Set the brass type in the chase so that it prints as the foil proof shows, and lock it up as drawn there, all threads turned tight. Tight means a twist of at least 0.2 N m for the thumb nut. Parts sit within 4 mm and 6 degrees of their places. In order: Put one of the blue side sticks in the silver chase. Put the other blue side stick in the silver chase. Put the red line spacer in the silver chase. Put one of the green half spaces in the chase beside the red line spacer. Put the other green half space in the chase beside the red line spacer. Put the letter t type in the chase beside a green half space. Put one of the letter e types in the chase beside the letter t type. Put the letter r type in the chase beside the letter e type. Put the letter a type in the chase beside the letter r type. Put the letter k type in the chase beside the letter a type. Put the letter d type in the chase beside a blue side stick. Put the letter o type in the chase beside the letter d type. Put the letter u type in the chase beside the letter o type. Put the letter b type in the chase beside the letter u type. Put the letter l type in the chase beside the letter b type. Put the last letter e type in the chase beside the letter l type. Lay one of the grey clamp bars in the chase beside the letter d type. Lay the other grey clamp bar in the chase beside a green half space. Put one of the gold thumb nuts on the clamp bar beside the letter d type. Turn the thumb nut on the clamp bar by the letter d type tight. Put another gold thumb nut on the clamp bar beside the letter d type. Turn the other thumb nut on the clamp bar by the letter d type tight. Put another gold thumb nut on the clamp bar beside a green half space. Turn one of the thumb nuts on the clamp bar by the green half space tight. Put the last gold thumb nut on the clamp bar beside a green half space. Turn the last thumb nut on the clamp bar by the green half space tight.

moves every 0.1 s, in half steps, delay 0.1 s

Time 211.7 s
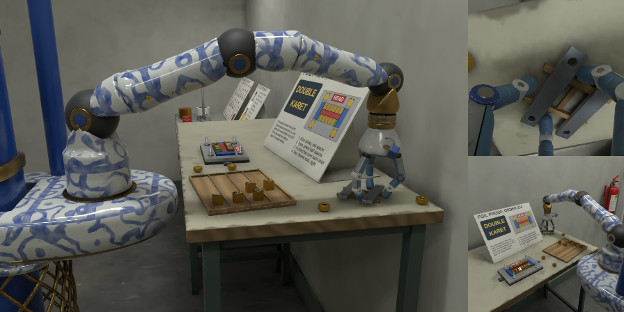C516 R580585479500600500416500554056t500485648i541523647m460523647e501507466

Rt500507499
Rt500508498
Rt500510496m499500499
Rt500512494m499499499
Rt500513493i500496500m499497499
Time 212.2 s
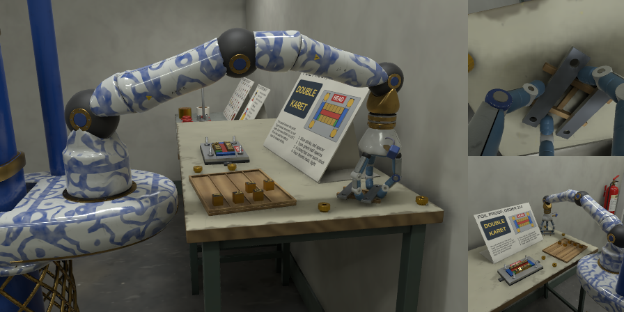C516 R580585479500600500416500554054t500491648i541525647m459526647e501507466

Rt500512493i500494501m499494500
Rt500510493i500490500m499490500
Rt500509494i499488500m500487500
hold
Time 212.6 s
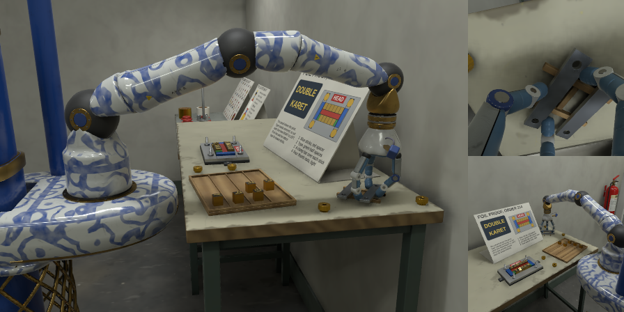C516 R580585479500600500416500554054t500493646i541526647m459526646e502507466

R500496500
R500482500
R497460500
R486430498500504500500
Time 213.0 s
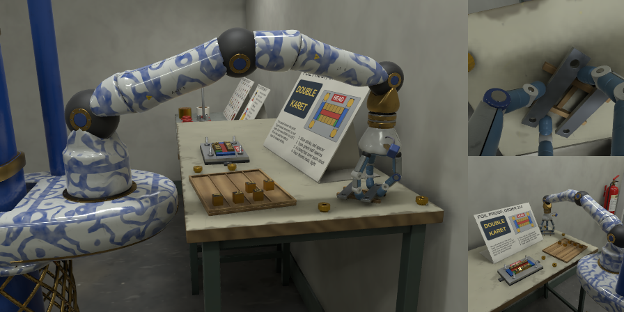C516 R580583479500600500416500554053t500491646i541524647m459523647e501505467

R468414494500508500500
R431428490500512500500
R395460488501516502500
R379482500501520502500
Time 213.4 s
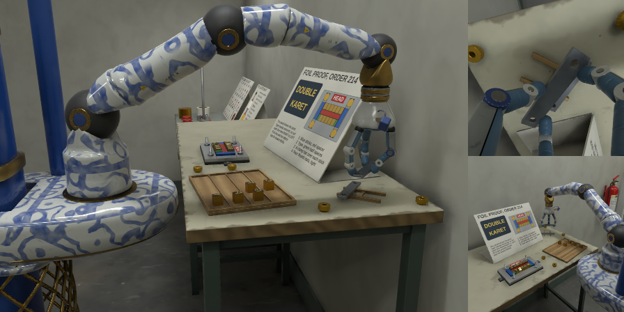C516 R573570478501600500419501558053t500491646i540524647m459523647e494493464

R377494521501522502500
R393500554501524504500
R411500581501526504500
R423500600502528503500
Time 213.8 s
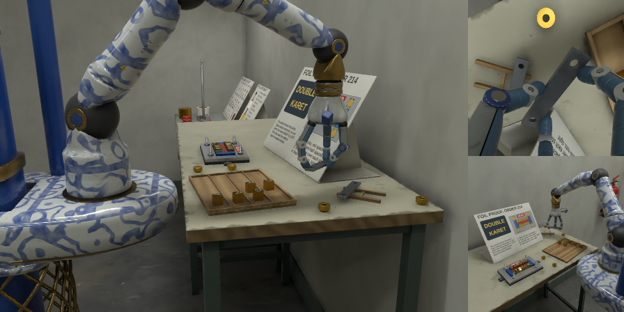C516 R549567483501600500429500570053t500491646i541524647m459523647e476473463

R426498604502528503500
R428498603502528503500
R429500605502530503500
R428500603501530502500
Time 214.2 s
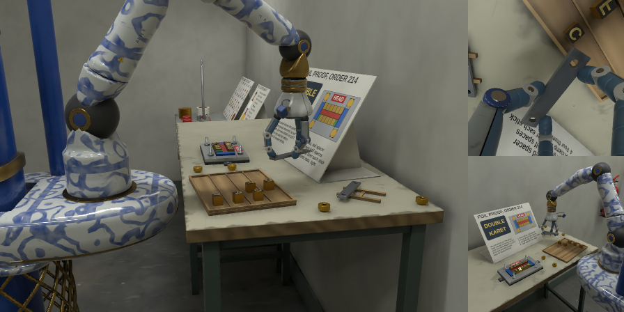C516 R531568507500600502447498585053t500491646i541524647m459523647e467466475

R429498602501528502500
R429498602502526503500
R429500602502526503500
R428500603501524502500
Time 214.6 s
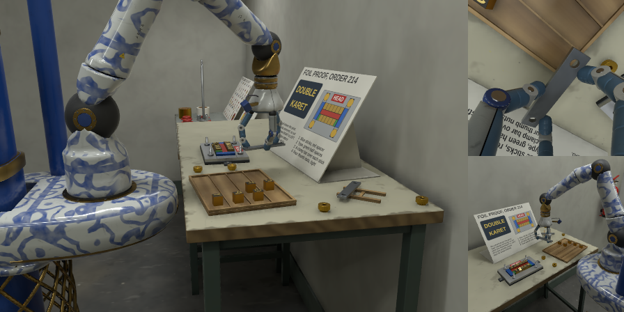C516 R516568529499600503465497594053t500491646i541524647m459523647e462464484

R428500603501522502500
R429498602501520502500
R431500601501518502500
R442510585503514500500
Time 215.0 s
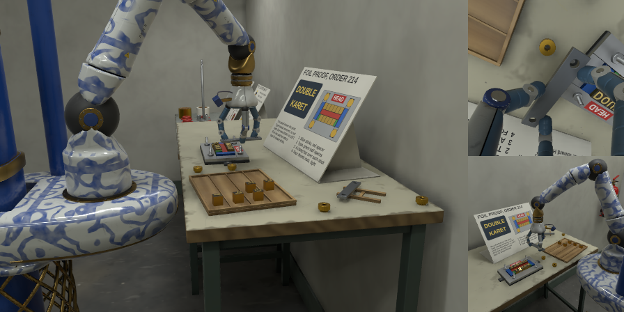C516 R501568551499600503481497598053t500491646i541524647m459523647e460464494

R456522564503508500500
R474528538
R489528516
R497516502
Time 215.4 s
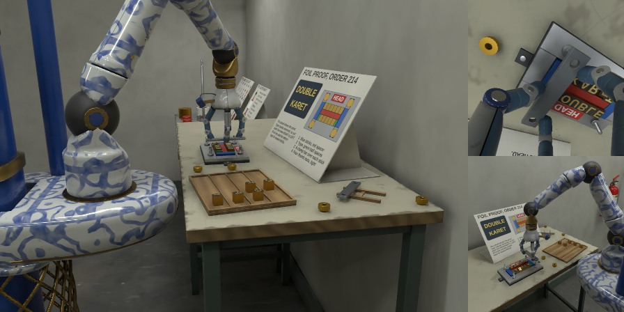C516 R493572563499600503486496599053t500491646i541524647m459523647e461466499

hold
hold
R502500499
hold
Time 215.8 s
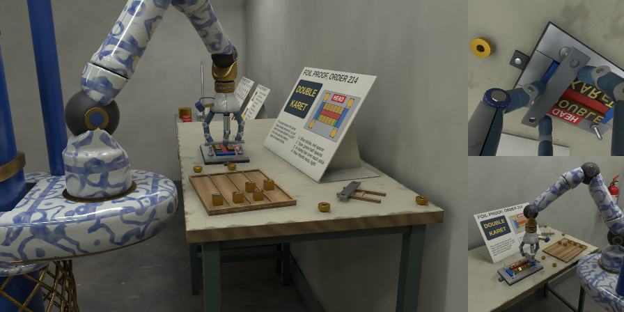C516 R493574563499600504486496599053t500491646i541524647m459523647e462467500

R502500499503500500500
R503502498506500501500
R504506499506500501500
R501508502
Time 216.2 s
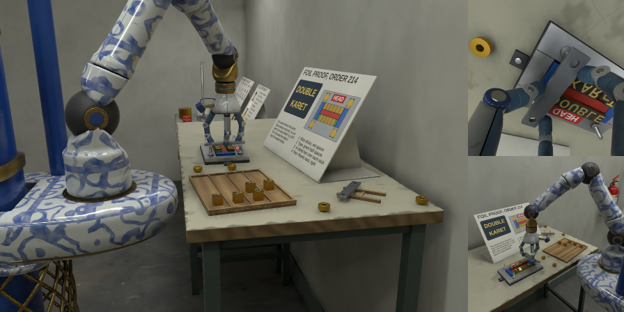C516 R493575563498600506486493599053t500491646i541524647m459523647e463467499

R500508500
R499508498
R499508498
R500510500
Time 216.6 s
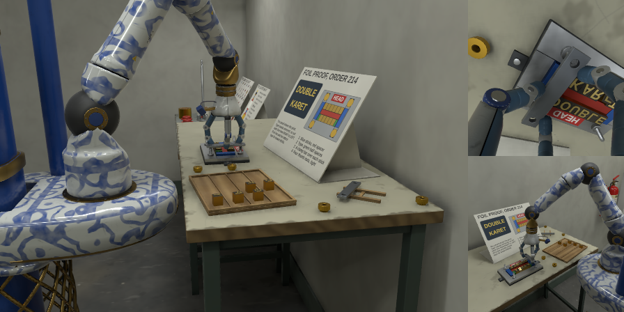C516 R493577563498600507486493599053t500491646i541524647m459523647e463468499

R500512500
R500512500
R500510500
R500508500
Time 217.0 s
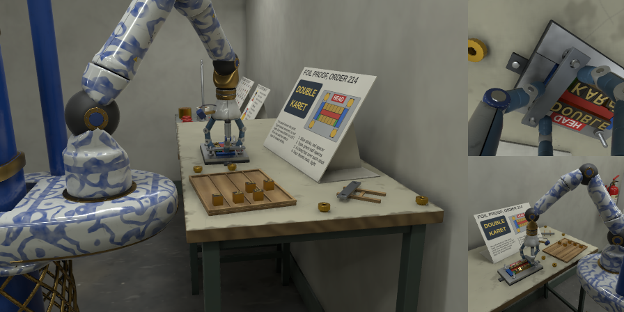C516 R493579563498600507486493599053t500491646i541524647m459523647e464469500

R500508500
R500508500
R500506500
hold
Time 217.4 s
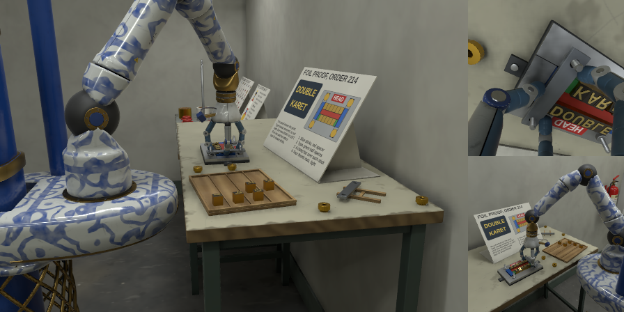C516 R493581563498600507486493599053t500491646i541524647m459523647e465469501

hold
Rt500491500i506503500m494503500
Rt500491498i510506500m490506500
Rt500491497i514508499m486508499
R500502500t500490497i507505499m492505499
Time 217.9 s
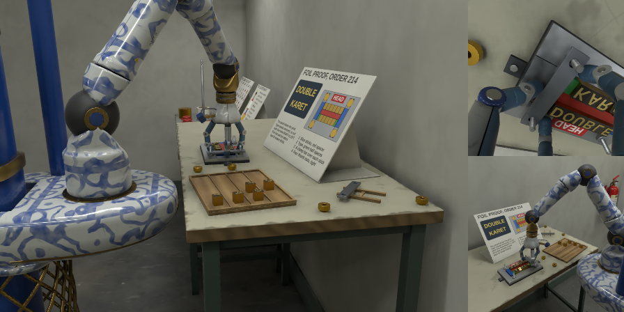C516 R493581563498600507486493599067t500484645i547527648m453526647e465469501

Rt500489501i500500499m501500499
Rt500493503i495497500m505498500
hold
hold
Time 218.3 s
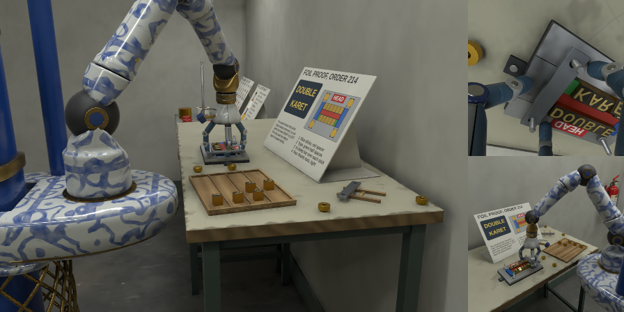C516 R494582563498600507486493599077t500473646i549529647m451528646e465469501

Rt500500501m502499500
Rt500500502
R500500500
Rt500500501
Rt500485500i490494500m511494501
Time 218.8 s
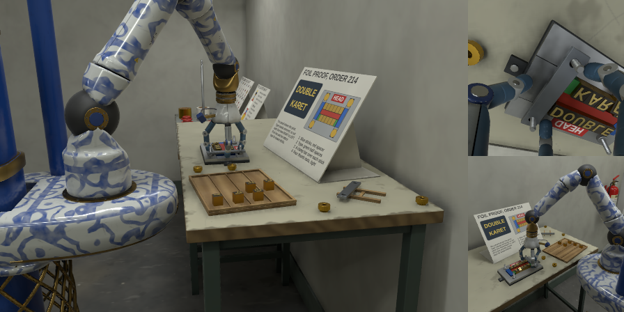C516 R494581563498600507486493599074t500474648i547528647m453527646e465469501

R500500500t500474498i493496500m507497501
R500494500t500471497
R500480500t500488499
R503464498t500501500
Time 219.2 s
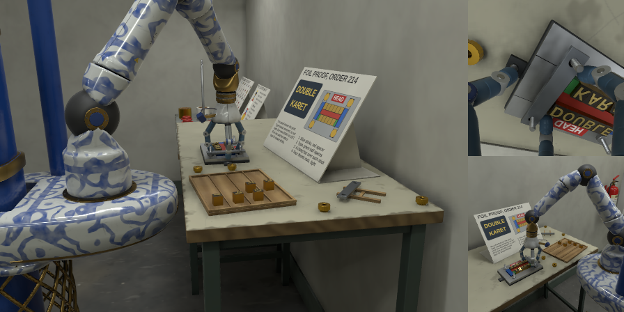C516 R493580563498600507486493599081t500448646i541524647m460524647e464469500

R514444482
R529434462500502500500
R550450437498504501500
R567476416
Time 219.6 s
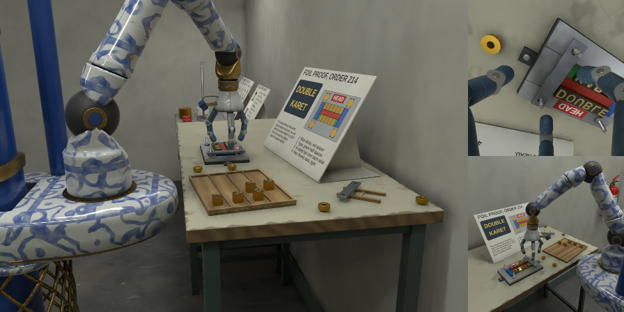C516 R498569558499600507487492599078t500452646i540524647m460524647e460464493

R575494407498504501500
R574498406497506500500
R574500406497506500500
R574502406497506500500
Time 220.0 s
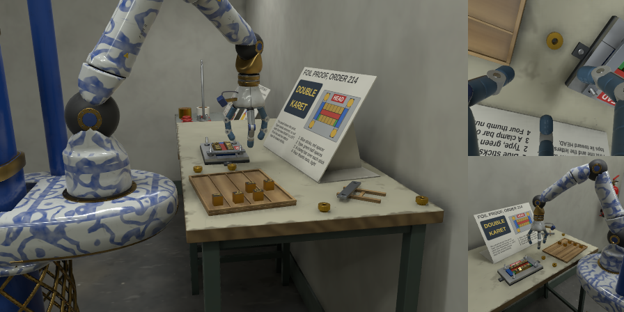C516 R511567540498600506490493599078t500452646i540524647m460524647e462464487

R575500404494508499500
R574500406494508499500
R574500406496506498500
R574500406496506498500
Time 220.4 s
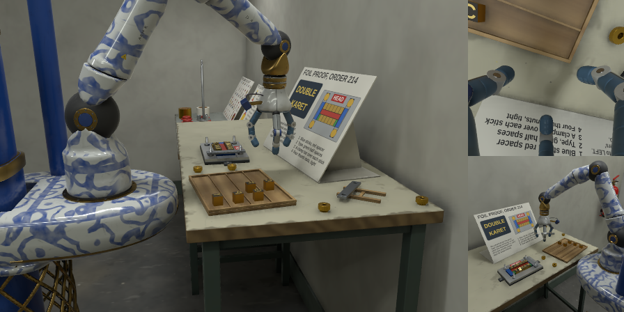C516 R529567517498600504496496600078t500452646i540524647m460524647e468467479

R572500407497508500500
R575500407497508500500
R579500409496506498500
R582502417496504498500
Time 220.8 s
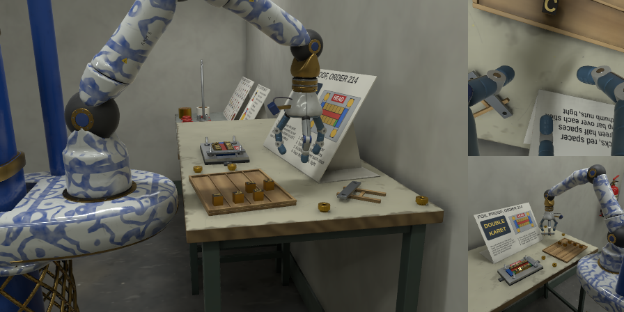C516 R545567497498600502500498600078t500452646i540524647m460524647e476472473

R591508445498504497500
R595518473498504497500
R569540495499504498500
R535558503
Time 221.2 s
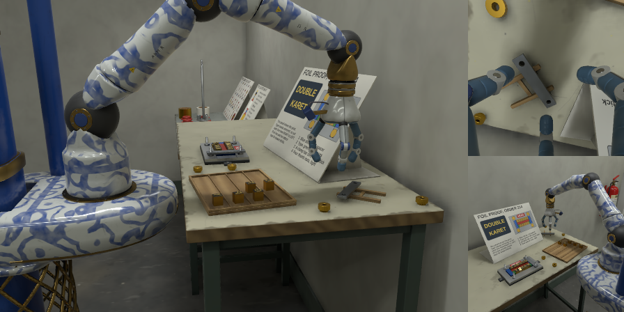C516 R562569487499600501503499600078t500452646i540524647m460524647e486482471

R514552505
R502534503
R498518501
R498506501499500498500
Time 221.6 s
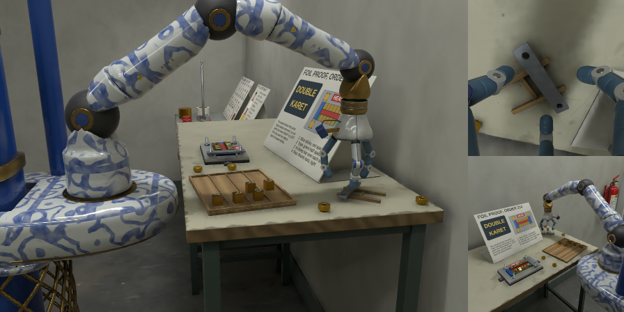C516 R566580487499600500504500600078t500452646i540524647m460524647e492489471

hold
hold
Ri492495500
Ri489493501
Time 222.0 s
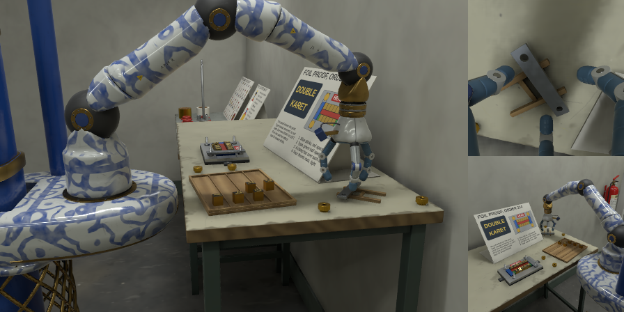C516 R566580487500600500504500600078t500452646i540524647m460524647e492489472

Ri489493501
Rt500501500i489493500
Ri488493499
hold
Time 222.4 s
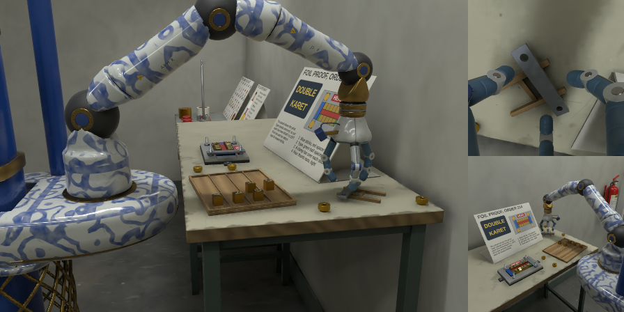C516 R566580487500600500504500600068t500453646i527516648m460524647e492489472

hold
hold
hold
R501504502
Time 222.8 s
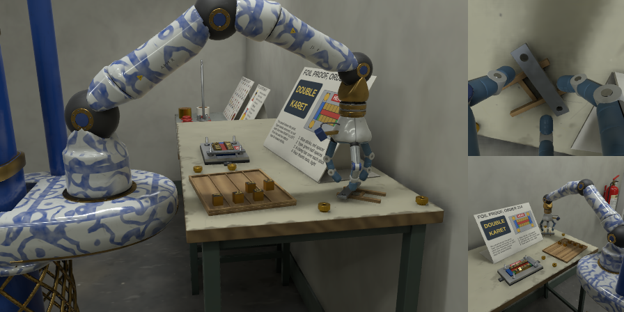C516 R566580487500600500504500600062t500453646i520511647m460524647e492489472

R501512502
R503520500
R501522502
R500518500
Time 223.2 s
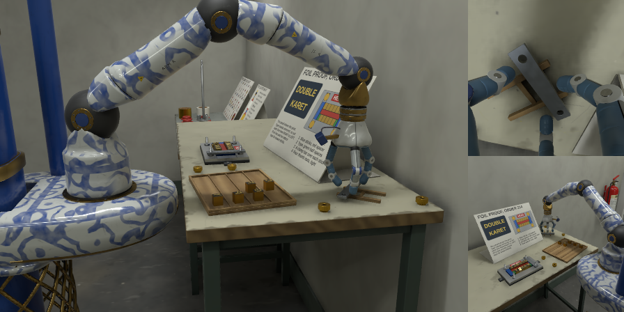C516 R567584488500600500504500600062t500453646i520511647m460524647e493490472

R500512500
R500506500
hold
hold
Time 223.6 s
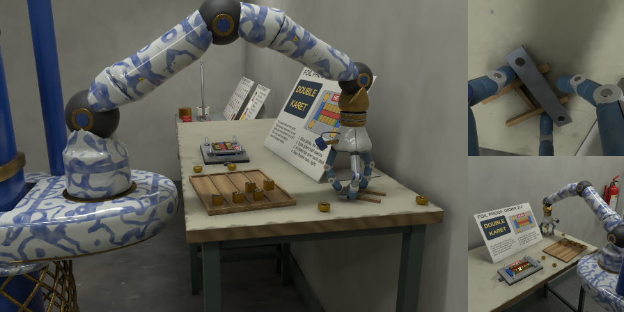C516 R567585488500600500504500600062t500453646i520511647m460524647e493491472

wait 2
Ri492495500
Ri492496501
Ri492496501
Ri492495499
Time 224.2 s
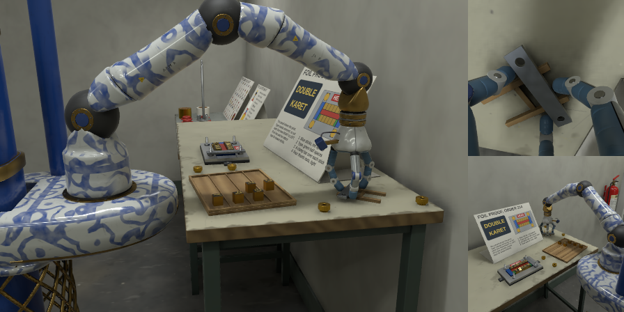C516 R567585488500600500504500600057t500453646i513508648m460524647e493491472

hold
Ri492495498
Ri490494496m500500499
Rt500500501i488493496
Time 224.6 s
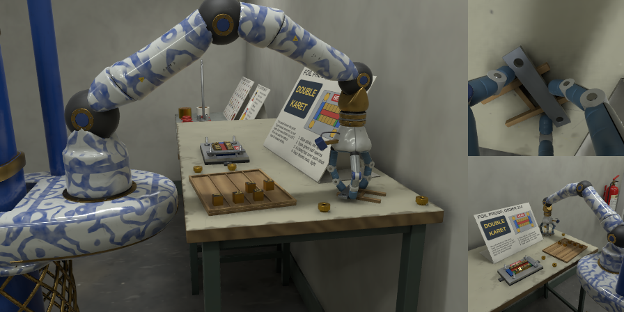C516 R567585488500600500504500600054t500453646i510506648m459523647e493491472

Ri487492493m501500498
Rt500502501i487492492m503502498
Rt500503500i488493492m506504499
Rt500505499i490494493m509506500
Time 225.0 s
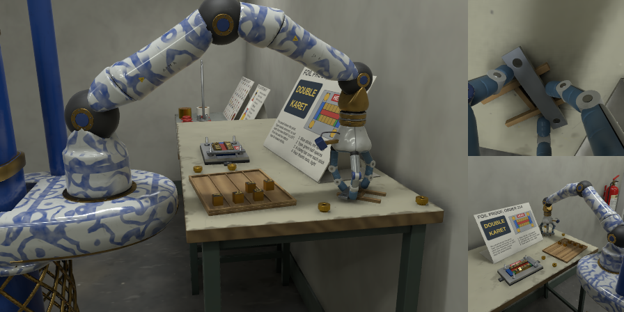C516 R567585488500600500504500600054t500452647i507504647m457521645e493491472

hold
R500496500
R500482500
R497460500500502500500
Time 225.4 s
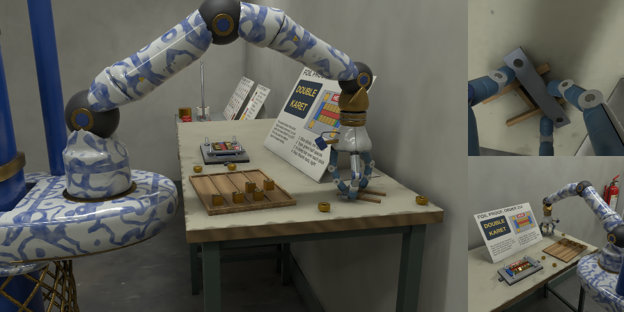C516 R567585488500600500504500600053t500454647i509505648m459524646e493491472

R490430500500504500500
R476410501500508500500
R439430509500512500500
R407460523500518500500
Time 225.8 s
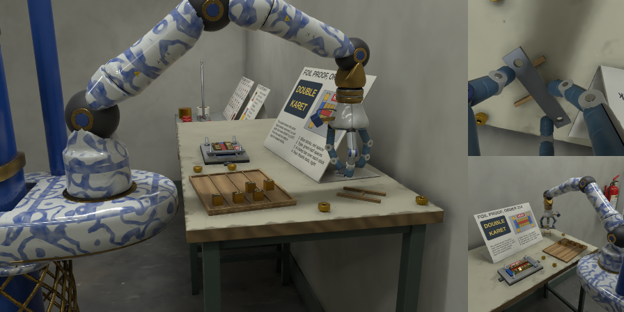C516 R563570488500600500508500600053t500454647i509505648m460525646e488484472

R402484553500522503500e435440514
R414494581500526503500e452460527
R428500600500528503500
R436500607501528502500
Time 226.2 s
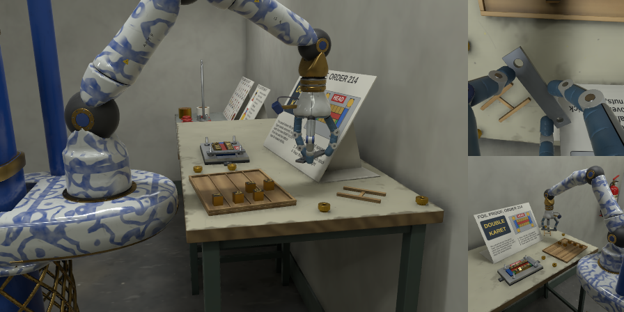C516 R544567501500600500525500597053t500454647i509505648m460525646e475471475

R439500607501530502500
R439500607500530503500
R439498607498530501500
R440498606500530500500
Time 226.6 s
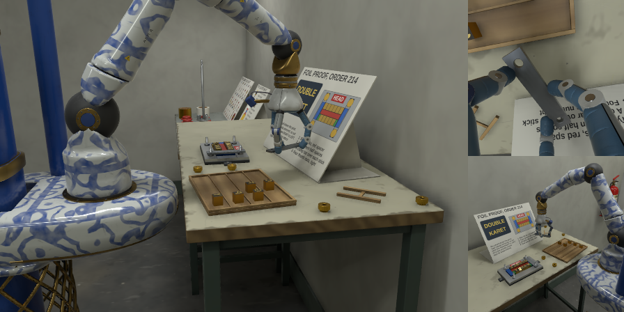C516 R531567524499600500545501589053t500454647i509505648m460525646e470468485

R439500605501530502500
R439500607501530502500
R440498606500528500500
R440498606500526500500
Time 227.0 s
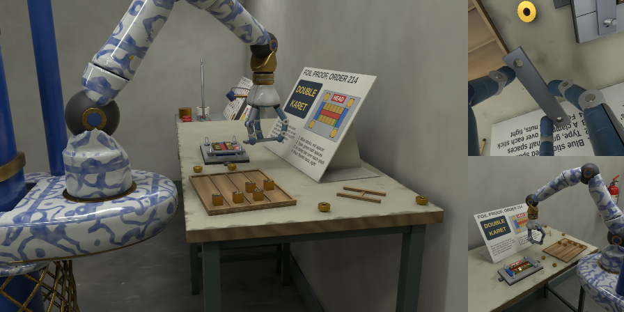C516 R518567547499600500564501577053t500454647i509505648m460525646e466468495

R440500606502522499500
R440500609502518499500
R437498611501514502500
R437498611501508502500
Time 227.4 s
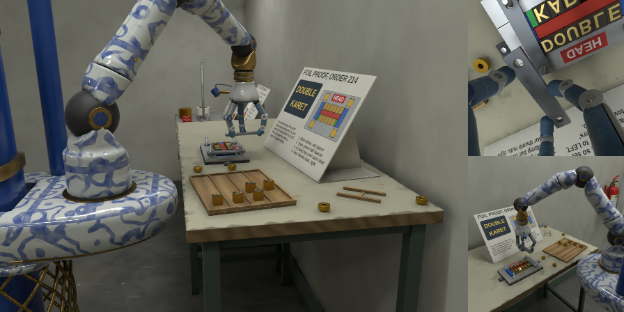C516 R504567573499600500576501565053t500454647i509505648m460525646e464473510

R440500606502504499500
R440502606
R450512589
R463522566
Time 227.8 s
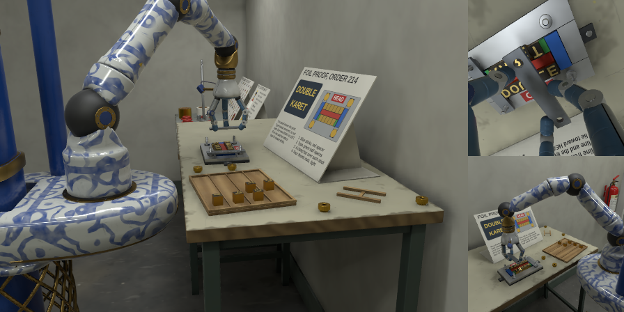C516 R492568595499600499577501564053t500454647i509505648m460525646e461480524

R478528540
R492526516
R500516503
hold
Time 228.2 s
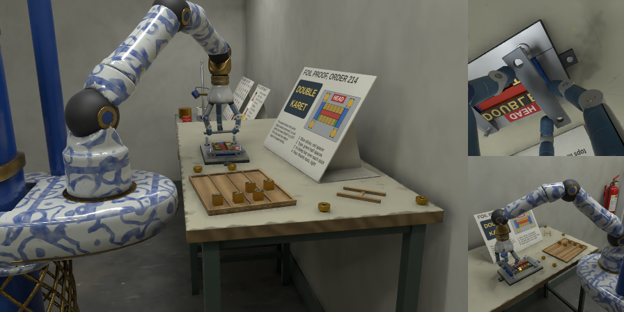C516 R489574600499600500577501564053t500454647i509505648m460525646e461484528

hold
hold
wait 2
R500498497
hold
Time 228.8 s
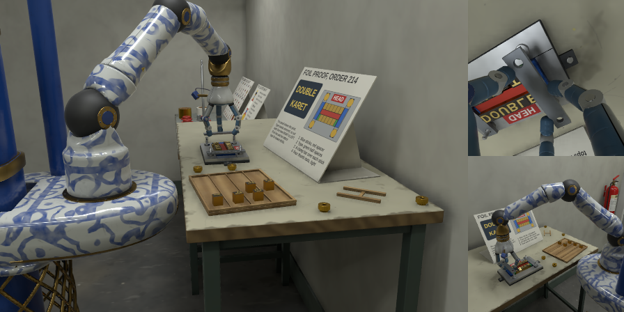C516 R489574600499600500577500564053t500454647i509505648m460525646e461484528

hold
hold
R499500498501502502500
R496500495501506502500
R496502495501508502500
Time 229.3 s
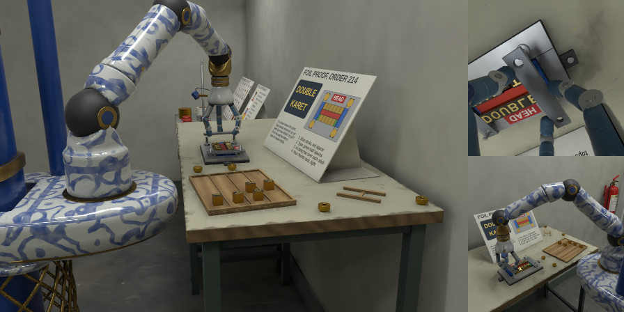C516 R488574600499600501578501562053t500454647i509505648m460525646e461483528

R498504497
R502506499
R500506500
R500506500
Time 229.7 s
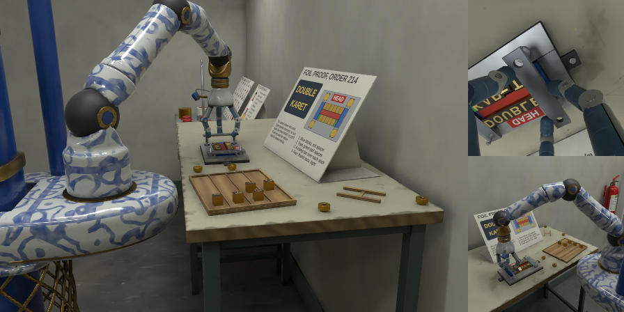C516 R488575599498600501580501561053t500454647i509505648m460525646e461484528

R499508498
R499510498
R500510500
R500510500
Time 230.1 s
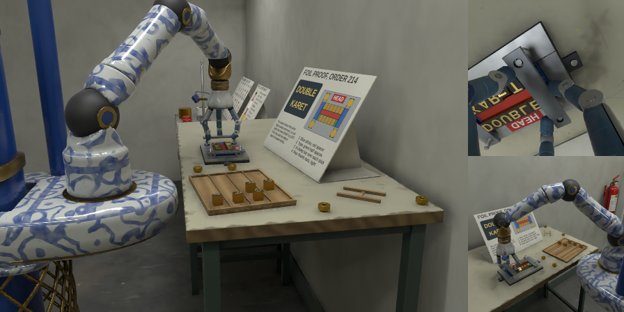C516 R488577599498600501580501561053t500454647i509505648m460525646e461484528

R500510500
R499510498
R500510500
R500508500
